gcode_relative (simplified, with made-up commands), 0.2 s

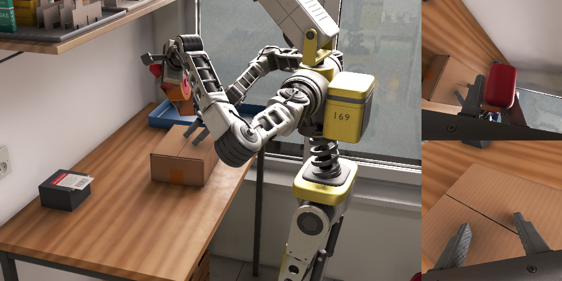R 445 48 119, 47 63 -62, 80 -60 0, 60. L 409 287 421, 67 -46 -58, 25 -59 77, 22. Base. Camera -324 1486 873, 39 -82 -42, -90 -43 0

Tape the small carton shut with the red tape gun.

T2 G91 G1 X13.3 Y-25.6 Z11.3 A5.0 B-4.4 C-2.7 S0.0
